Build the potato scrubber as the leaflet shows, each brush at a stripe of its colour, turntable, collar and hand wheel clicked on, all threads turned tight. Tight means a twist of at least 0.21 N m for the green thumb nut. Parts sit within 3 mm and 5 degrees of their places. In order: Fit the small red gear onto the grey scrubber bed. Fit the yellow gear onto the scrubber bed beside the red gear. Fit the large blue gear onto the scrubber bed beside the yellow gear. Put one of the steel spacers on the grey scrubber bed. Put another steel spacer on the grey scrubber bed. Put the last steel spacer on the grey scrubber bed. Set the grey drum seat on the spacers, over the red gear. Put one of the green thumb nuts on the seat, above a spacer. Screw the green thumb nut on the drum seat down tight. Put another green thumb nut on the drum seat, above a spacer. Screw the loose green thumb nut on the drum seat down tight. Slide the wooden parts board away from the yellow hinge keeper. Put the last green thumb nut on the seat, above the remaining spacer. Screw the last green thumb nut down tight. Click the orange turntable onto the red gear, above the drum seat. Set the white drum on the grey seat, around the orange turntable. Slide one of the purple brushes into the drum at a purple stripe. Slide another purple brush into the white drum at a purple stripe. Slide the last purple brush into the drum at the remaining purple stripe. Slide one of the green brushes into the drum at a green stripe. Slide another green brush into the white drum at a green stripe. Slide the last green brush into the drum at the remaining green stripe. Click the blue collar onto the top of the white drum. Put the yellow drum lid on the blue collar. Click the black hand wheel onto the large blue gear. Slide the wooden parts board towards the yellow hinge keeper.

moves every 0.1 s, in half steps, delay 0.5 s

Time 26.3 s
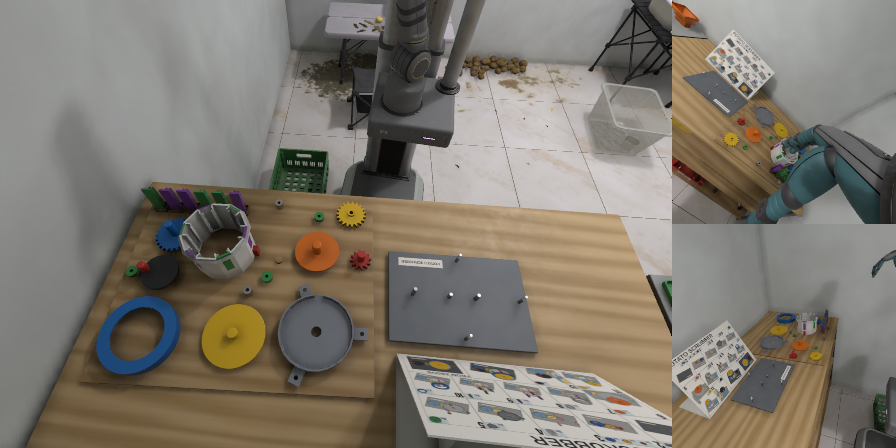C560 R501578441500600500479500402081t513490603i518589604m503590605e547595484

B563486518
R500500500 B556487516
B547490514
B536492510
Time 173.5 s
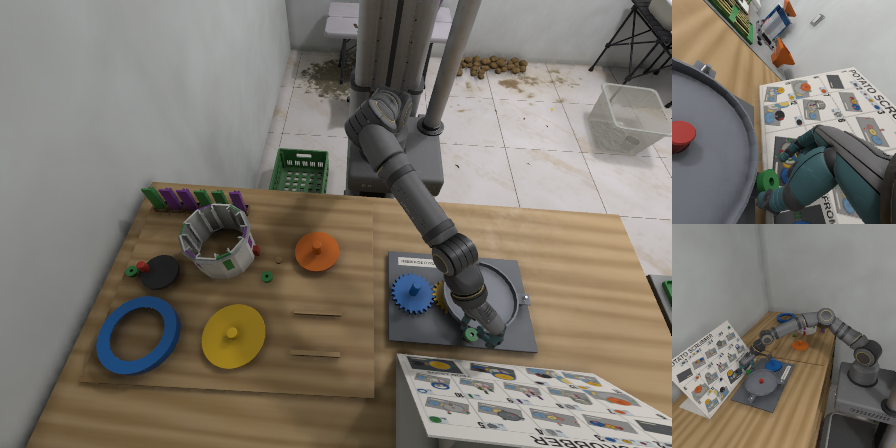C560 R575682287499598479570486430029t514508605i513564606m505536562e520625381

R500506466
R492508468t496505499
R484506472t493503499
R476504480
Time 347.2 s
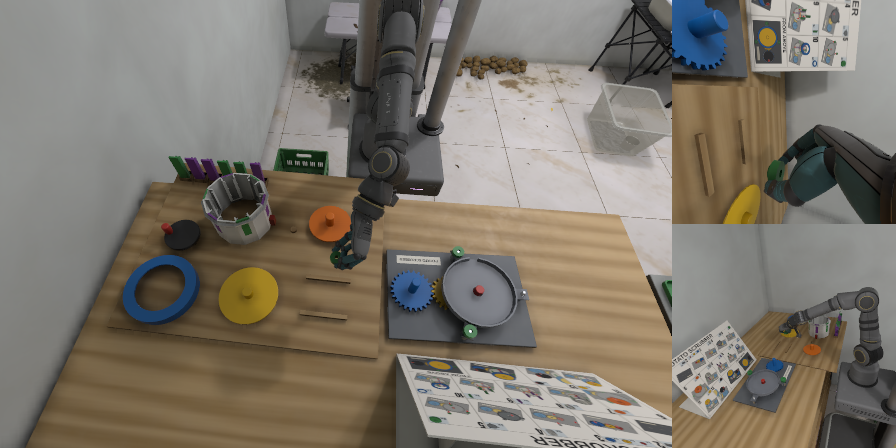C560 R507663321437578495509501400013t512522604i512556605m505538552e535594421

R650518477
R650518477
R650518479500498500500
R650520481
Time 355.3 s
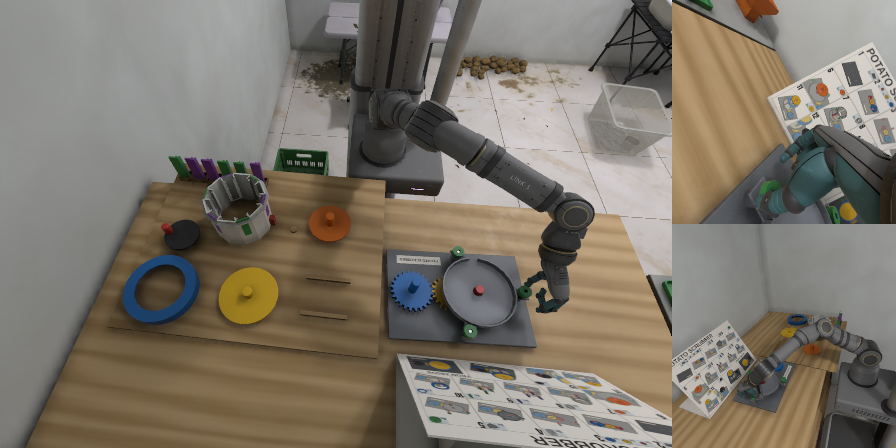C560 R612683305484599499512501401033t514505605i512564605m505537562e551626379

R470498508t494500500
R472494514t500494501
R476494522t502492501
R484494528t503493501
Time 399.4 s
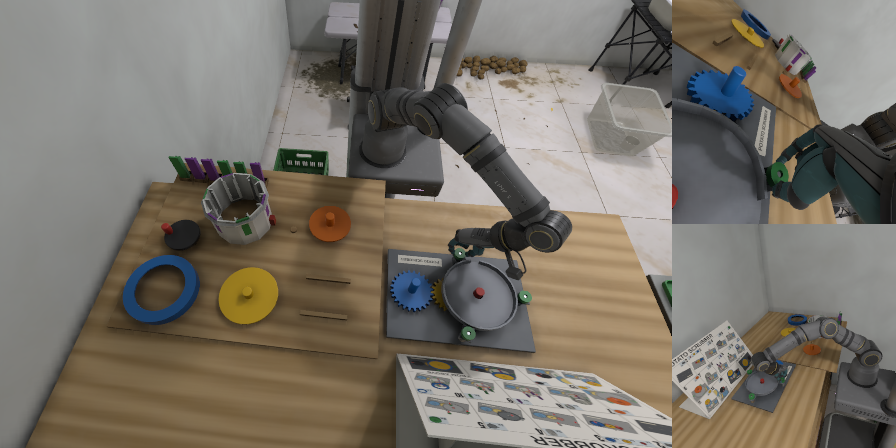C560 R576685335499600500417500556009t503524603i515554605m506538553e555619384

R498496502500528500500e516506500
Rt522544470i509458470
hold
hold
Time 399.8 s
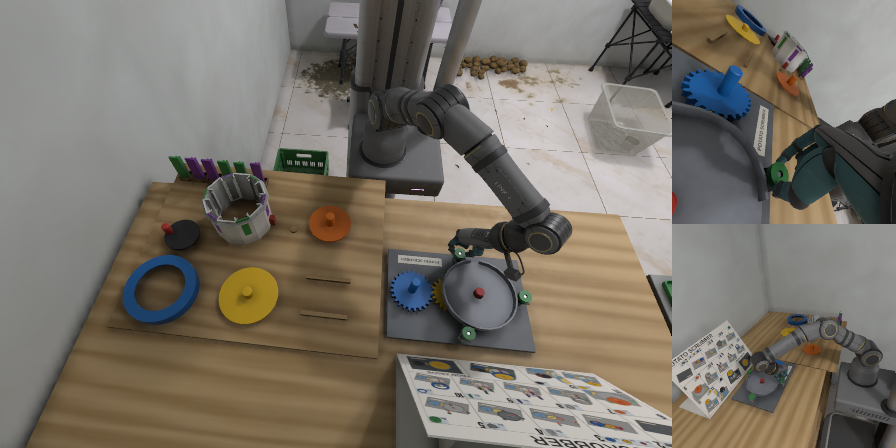C560 R576685335499600500422500563009t503524603i515554605m506538553e556620384

hold
hold
R498496502500494498500t515526491i503473488
R498496502500486498500t500499500i500499500
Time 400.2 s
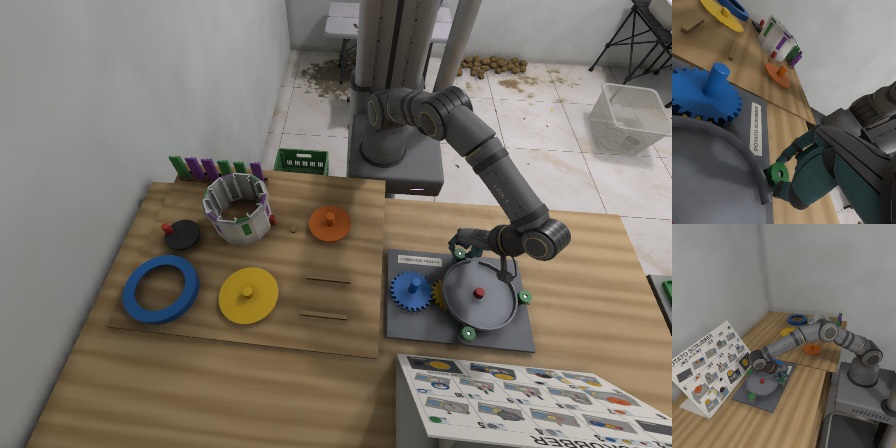C560 R576685335499600500429499571009t503524602i515554605m506538553e558621384

R500496504500478498500i500501500e512486516
R502498504500474500500t500499500i500502500
R502498504500470500500i500502500
R500498502500468500500t501499500i500502500
R498498502500470500500t504491500i499509500m500499504
R498498500500472500500t507492501i498512500m500498506
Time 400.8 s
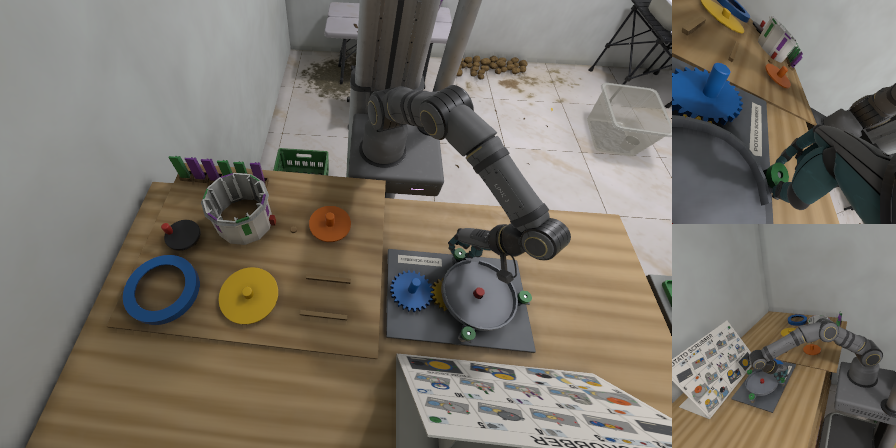C560 R576685335499600500427500568012t502522603i515554605m506538553e558620385

R498500502500476500500t508494501i498508500m500498506
R498498500500482500500t506498501i498502500m499499506
Rt504500501i499497500
R498498500500494500500
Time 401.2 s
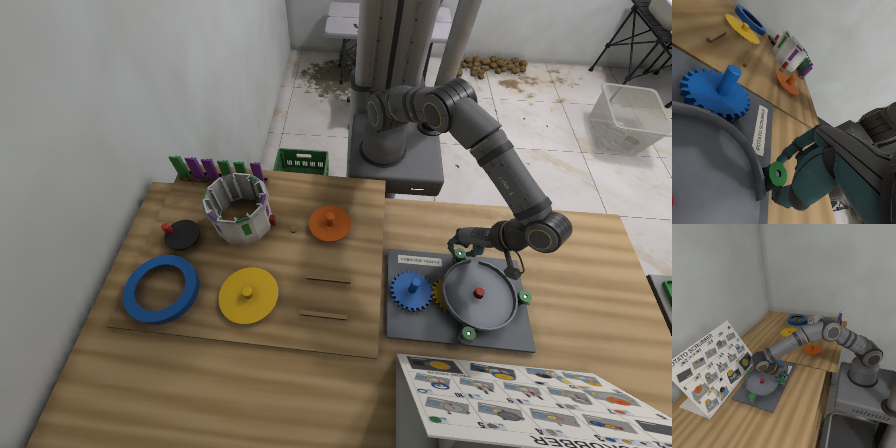C560 R576685336499600500418500558014t502521603i515557605m506538553e560618387

Rm500501502
hold
Rt501500500
hold
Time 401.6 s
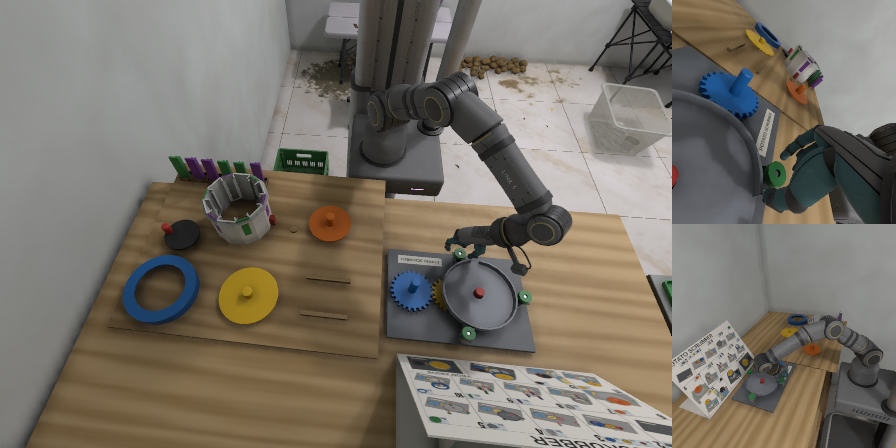C560 R576685336499600500411500546025t510514604i513567605m506536559e560616389

hold
R498486500
R498472500t501500500
R498460500
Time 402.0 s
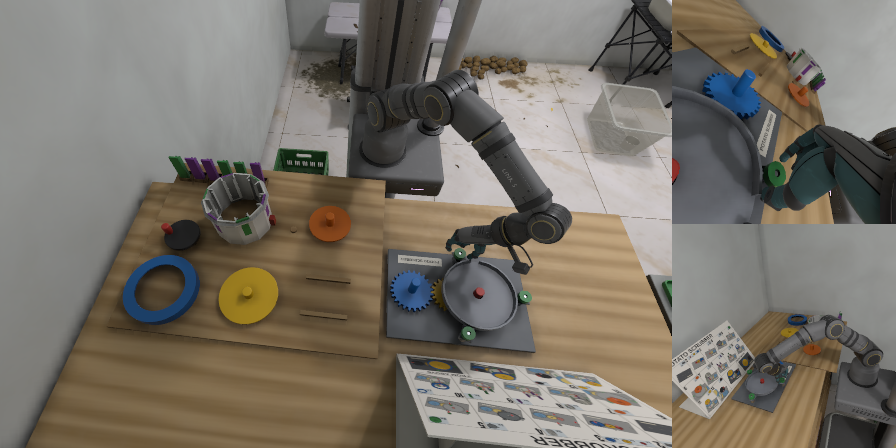C560 R576685336499600500410499543024t512514605i513564605m505537562e560615389

R498458500
R498470500
hold
hold
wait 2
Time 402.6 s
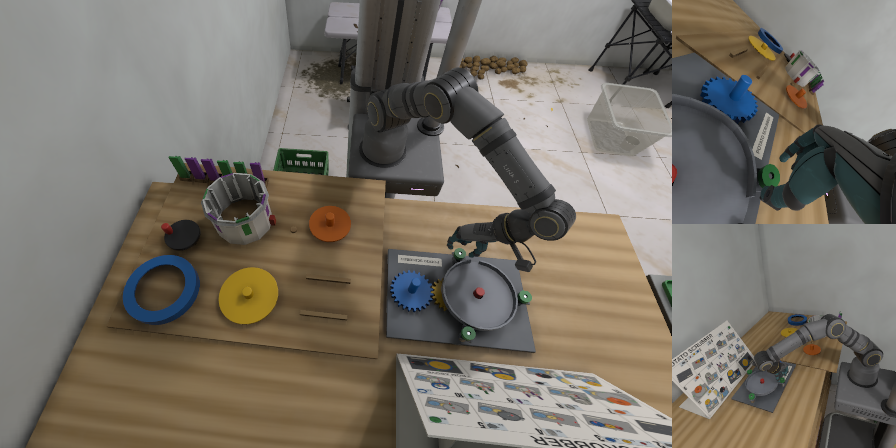C560 R576681336499600500410499543024t513514605i513564605m505537562e559615390

hold
Rt500497501i501504501m500500504
Rt500490501i502512501m499503518
Rt500482500i505520500m499521535
Rt500479498i505519498m500541537
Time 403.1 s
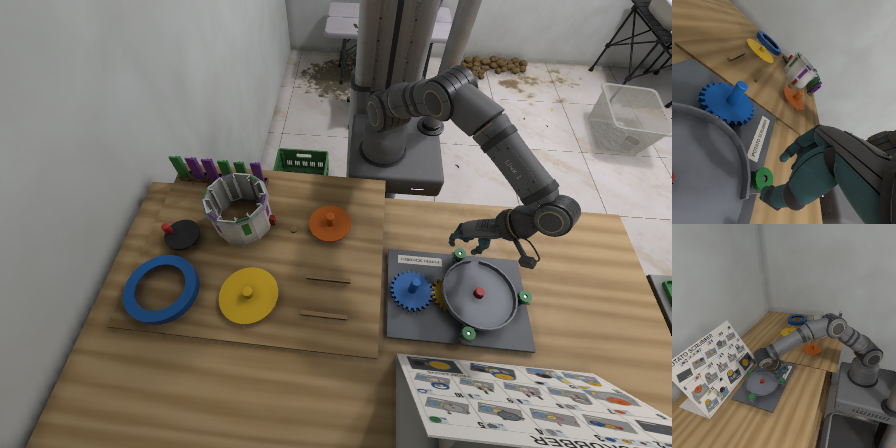C560 R576678336499600500410499543024t513514605i513564605m505537562e559614390

Rt500483498i504514498m501543527
Ri503507498m501534509
Rm501520501
hold
Ri501501500
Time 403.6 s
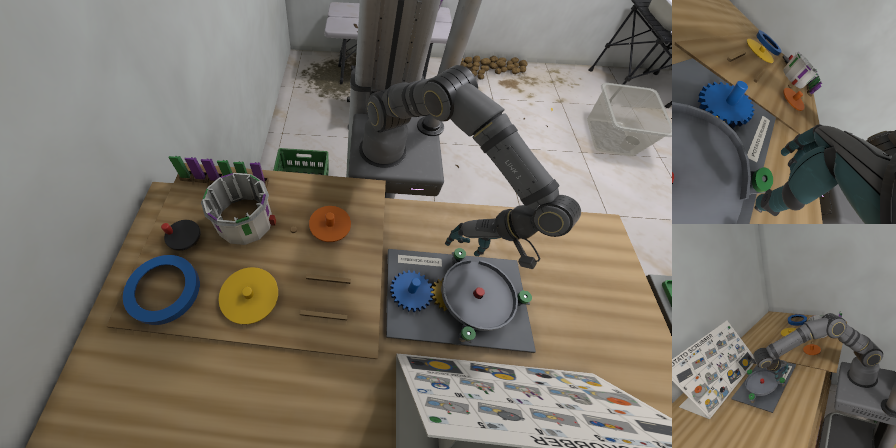C560 R576678336499600500410499543046t513503606i516579606m504544588e559614390

Rm500502500
R494496502500502500500t500508501i500492501m500496500
R474490508500506500500t500513501i500486501m500490500
R450484516500510500500t500516501i500487501m500488500
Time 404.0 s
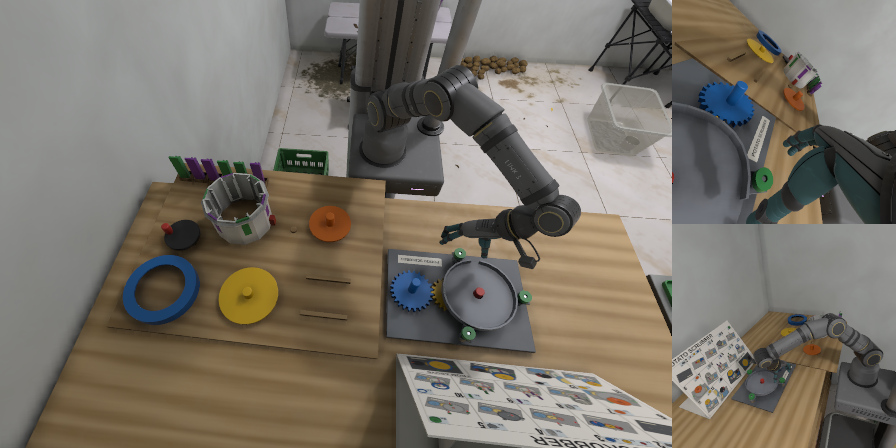C560 R576678336499600500410499543081t513490603i519589604m505586605e559614390

R416480527500516498500t500513500i500488500m500488500
R392480537500520498500t500511500i500489500m500488500
R374482543500524498500t500507500i500496500m500489500
R364484547500526500500t500505500i500496500m500495500
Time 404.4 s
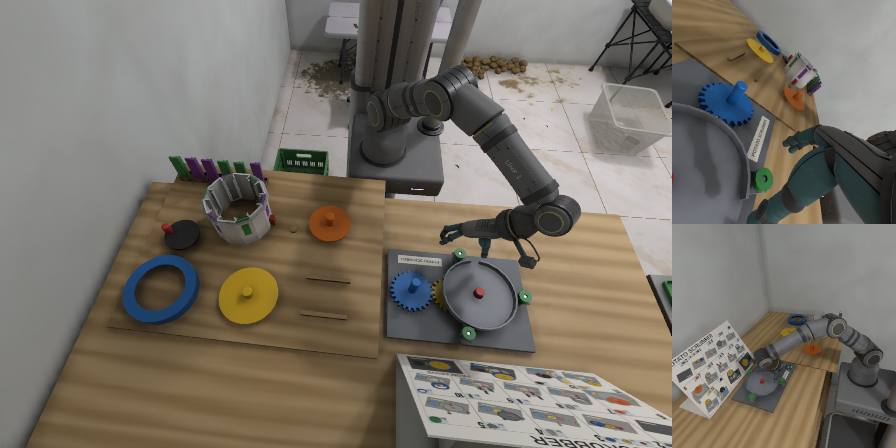C560 R576678336499600500410499544081t513493604i520585605m505587605e559614390

R362488547500526500500t500501500i500499500m500501500
R360488549502528500500t500511499i500494500m500497500
R360490549502526500500t500501500i500498500m500498500
R360492549502528500500t501511498i500494499m500493499
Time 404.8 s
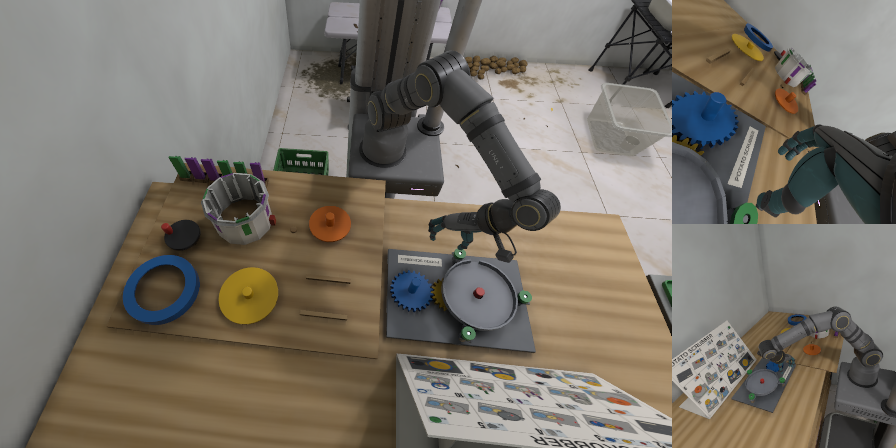C560 R564676340500600500414500551050t513509604i520569605m505572605e554608395

R360494549500526500500t500496500i500501500m500499500
R360496547500528502500
R360498547500526502500
R362502547500526502500
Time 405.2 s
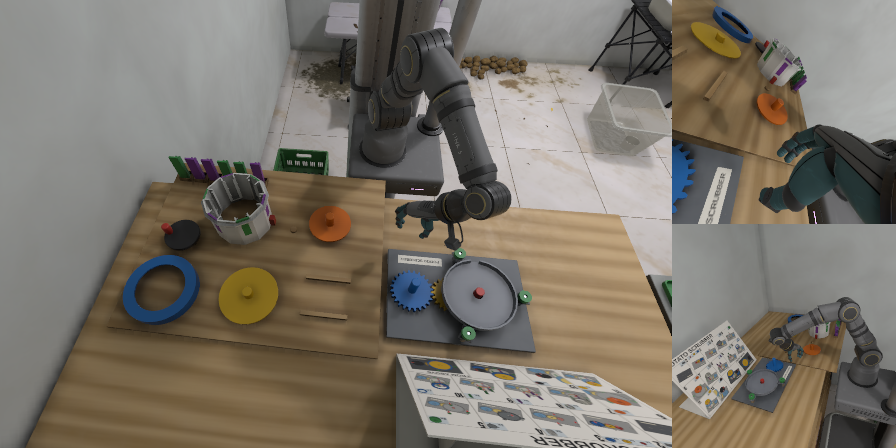C560 R541674348500600500423501564038t513516604i520566605m505568605e545600405

R368510547500526500500
R380520543500524500500
R408532533500518500500
R440540520
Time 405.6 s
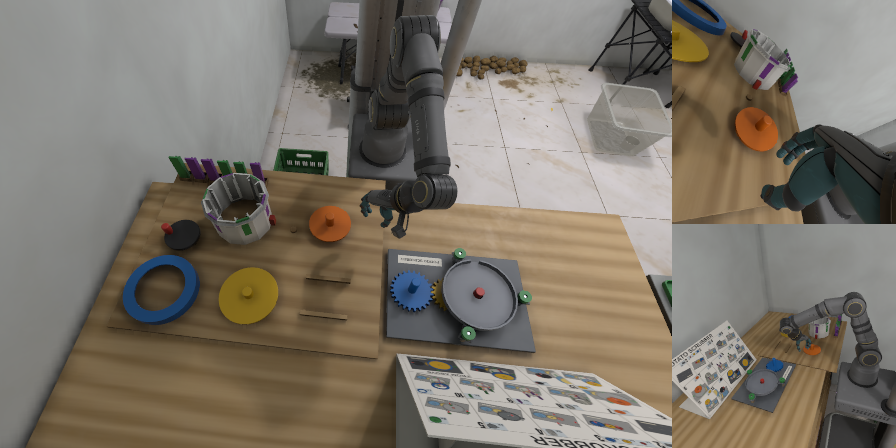C560 R522673354500600500431501573039t513514604i520566605m505566605e541598410

R468532510
R486520504500502500500
hold
hold
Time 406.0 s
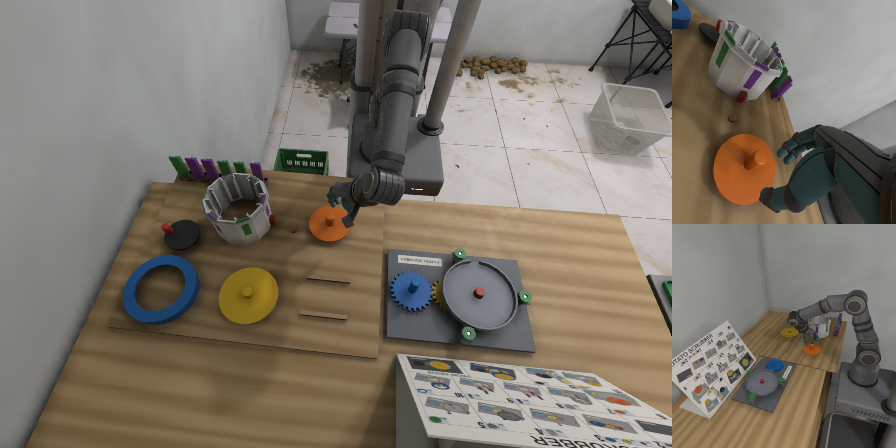C560 R503675361500600500442501581041t513513604i520566605m505566605e537597412

hold
hold
hold
hold
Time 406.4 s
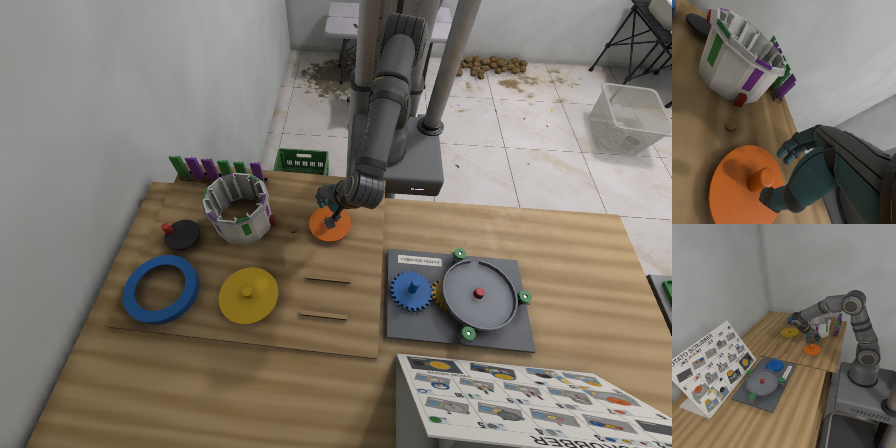C560 R497679363500600500445500583041t513513604i520566605m505566605e535598410

R502500498
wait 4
R498512498
R498526498502500502500
R498542498
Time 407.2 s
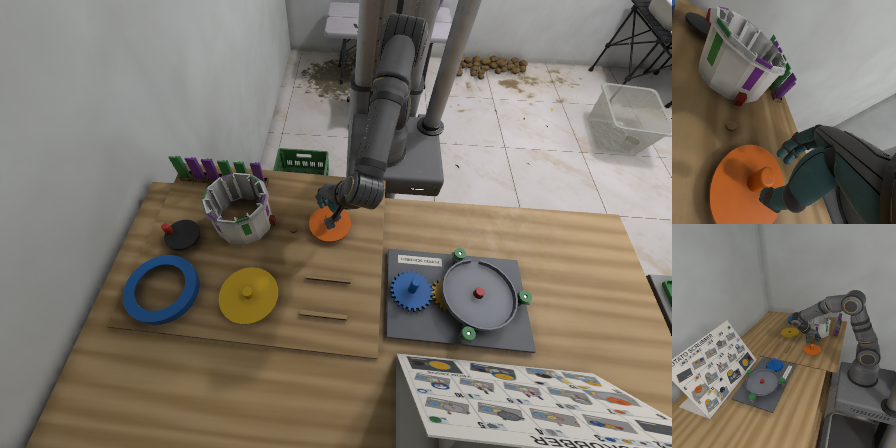C560 R498680363500600500445501583041t513513604i520566605m505566605e535598410

R498548500
R500546500
R500540500
R500528500
hold
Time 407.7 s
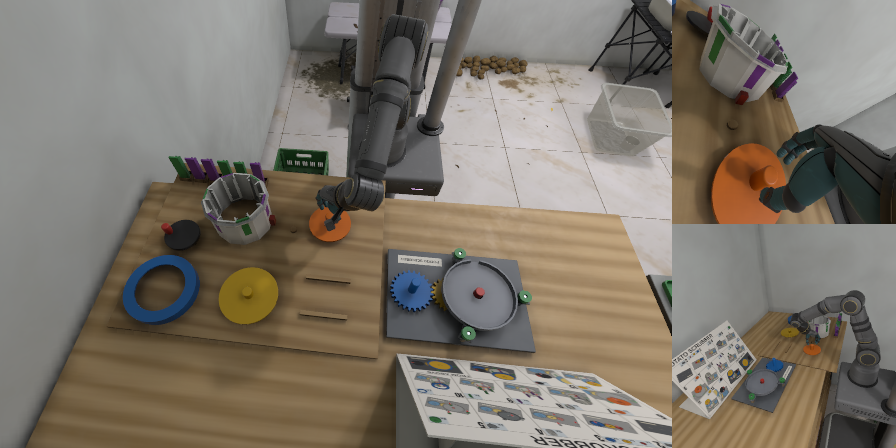C560 R497682363500600500445500583041t513513604i520566605m505566605e535598409

hold
hold
hold
Rt500503500i500497500m500497500
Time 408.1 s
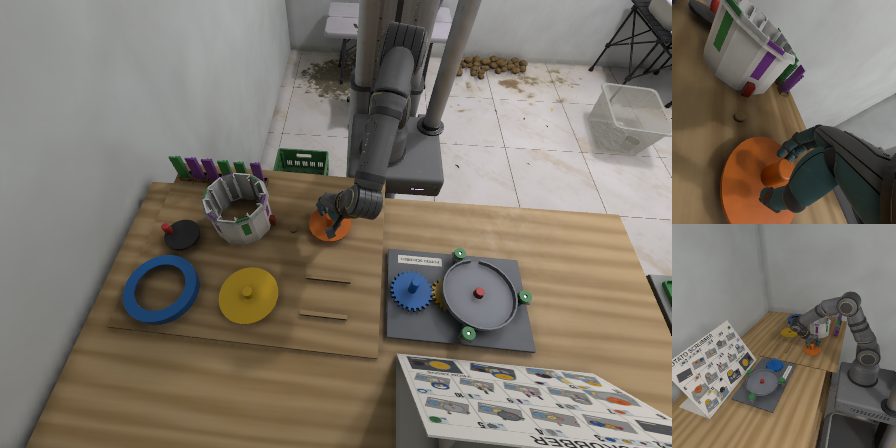C560 R497689363499600501445499583041t513513604i520566605m505566605e534600405

Rt500505500i500495500m500495500
Ri500495500
Rt500504500i500495500m500495500
Rt500504500i500495500m500495500
Ri500495500m500495500
Rt500503500i500494500m500495500
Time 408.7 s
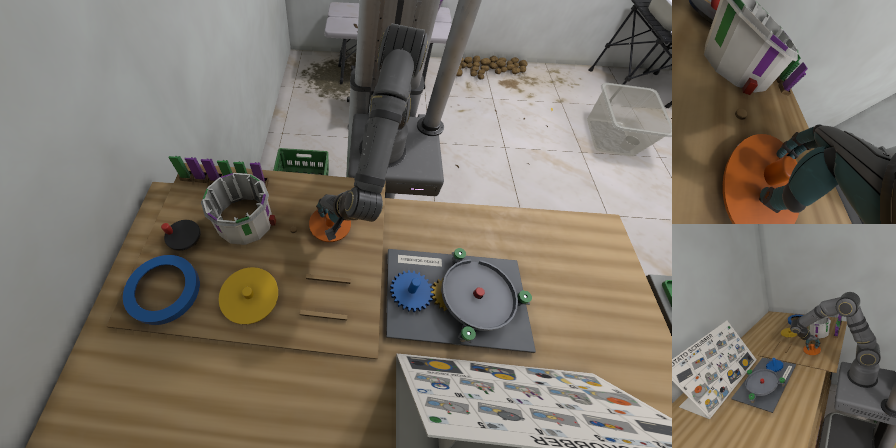C560 R497690363499600501445499583037t513514604i520564606m505564605e534600405

Rt500503500i500494500m500495500
Rt500503500i500494500m500495500
Rt500504500i500494500m500495500
Rt500499500i500499499m500495500
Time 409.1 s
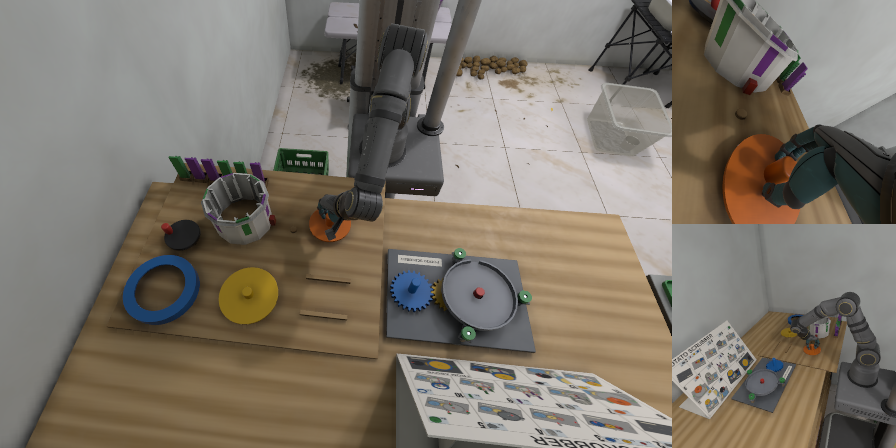C560 R497690363499600500445499583028t513519604i520559606m505559605e534600405

Rt500503499i500497499m500499499
Rt501512497i499494498m500496498
Rt502520494i498491497m500494496
Rt502521493i498490496m499492496
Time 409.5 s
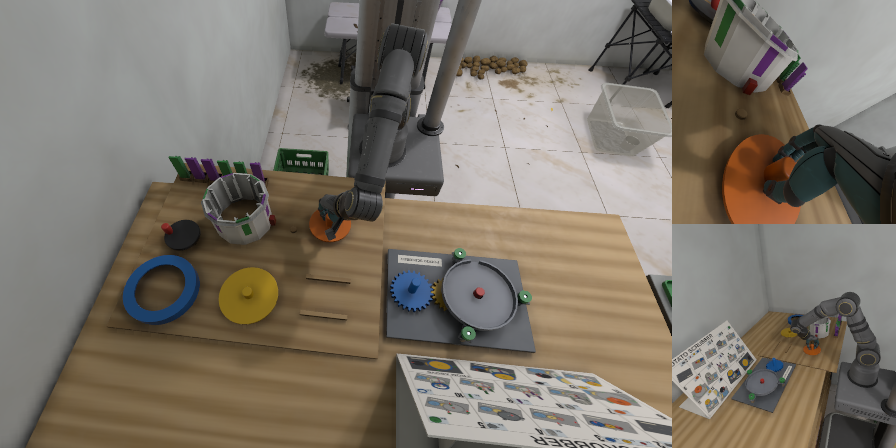C560 R497690363499600501445499583020t513521604i520553606m505553605e534600405

Rt502520494i498489496m499491496
hold
hold
hold
hold
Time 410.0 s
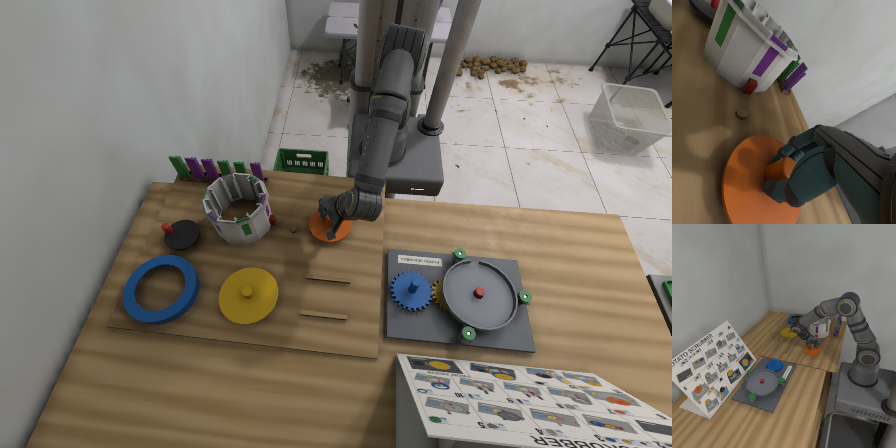C560 R497690363500600500445499583018t513522604i520552605m506552605e534600405

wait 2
R500474498
R504448496500498500500
R528428480500486500500
R558426464500472500500
R586438447500460500500
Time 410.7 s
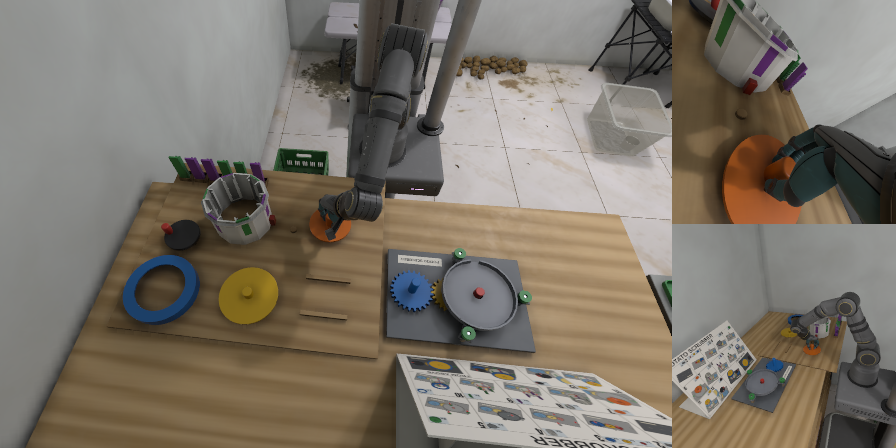C560 R497690363499600501445499583017t513522604i520552605m505551605e534600405

R601452437500452500500
R607464433500450500500
R609472431500448500500
R611476431500448500500
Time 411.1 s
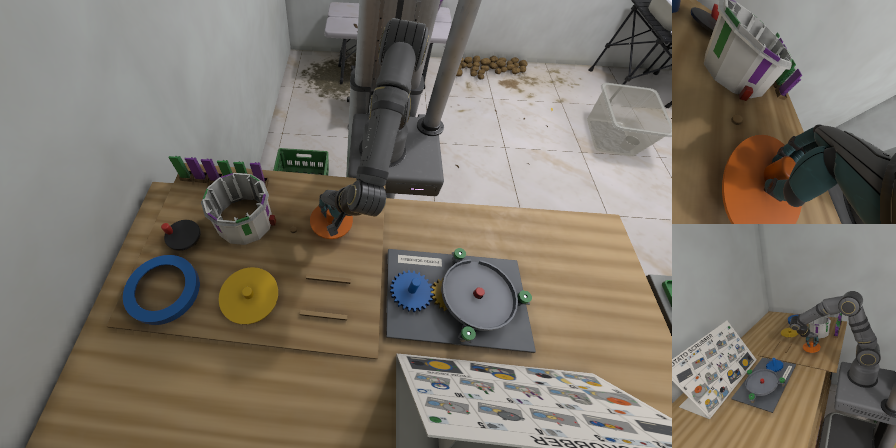C560 R499683362499600500442499582017t513522604i520552605m505551605e535599407

R611480431500448498500
R611484431500448498500e520514474
R611486431500448498500
R609488433500448500500
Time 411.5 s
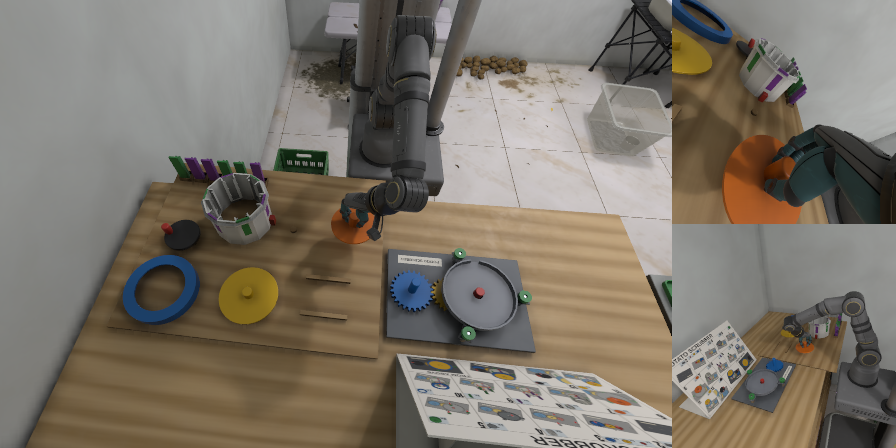C560 R516675351499600500422499563017t513522604i520552605m505551605e540598409

R609488431500448500500
R611488433500448500500
R611490431500446498500
R611492431500446498500
